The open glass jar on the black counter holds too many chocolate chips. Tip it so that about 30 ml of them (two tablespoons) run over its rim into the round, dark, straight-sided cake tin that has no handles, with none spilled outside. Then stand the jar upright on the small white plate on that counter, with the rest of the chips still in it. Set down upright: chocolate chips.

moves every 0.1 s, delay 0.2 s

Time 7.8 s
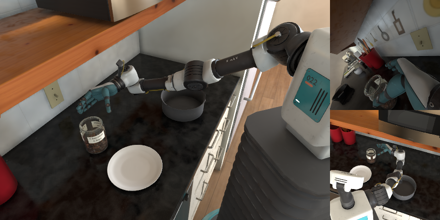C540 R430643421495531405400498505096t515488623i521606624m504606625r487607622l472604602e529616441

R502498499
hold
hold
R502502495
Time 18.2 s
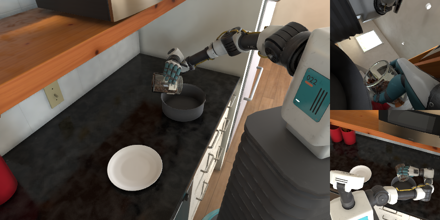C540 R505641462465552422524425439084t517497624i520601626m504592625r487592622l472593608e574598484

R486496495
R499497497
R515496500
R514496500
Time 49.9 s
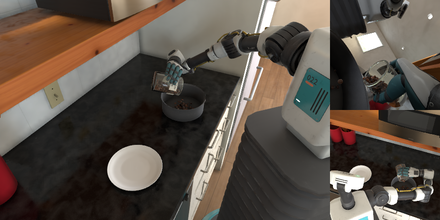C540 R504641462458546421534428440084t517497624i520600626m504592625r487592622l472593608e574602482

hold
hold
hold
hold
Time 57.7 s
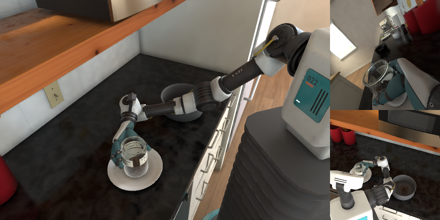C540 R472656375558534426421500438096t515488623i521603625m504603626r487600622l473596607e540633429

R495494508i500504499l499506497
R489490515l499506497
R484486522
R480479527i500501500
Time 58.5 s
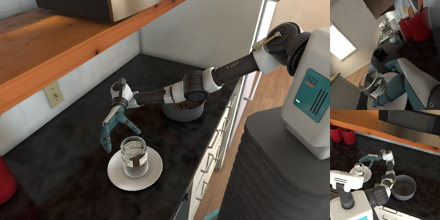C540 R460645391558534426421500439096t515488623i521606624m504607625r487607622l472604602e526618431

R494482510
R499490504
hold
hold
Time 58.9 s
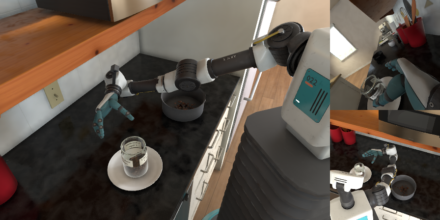C540 R456638396558534426421500438096t515488623i521606624m504607625r487607622l472604602e521610432

hold
hold
hold
R503498498
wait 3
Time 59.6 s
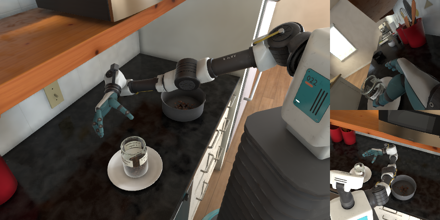C540 R456638396558534426421500438096t515488623i521606624m504607625r487607622l472604602e521610432

hold
hold
hold
hold
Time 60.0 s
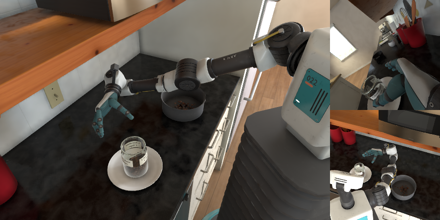C540 R456638396558534426421500438096t515488623i521606624m504607625r487607622l472604602e521610432

hold
hold
hold
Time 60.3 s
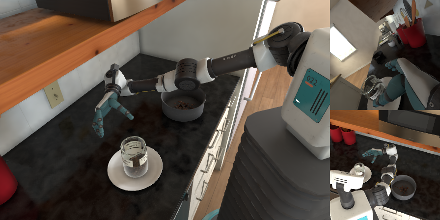C540 R456638396558534426421500438096t515488623i521606624m504607625r487607622l472604602e521610432

hold
hold
hold
hold
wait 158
done
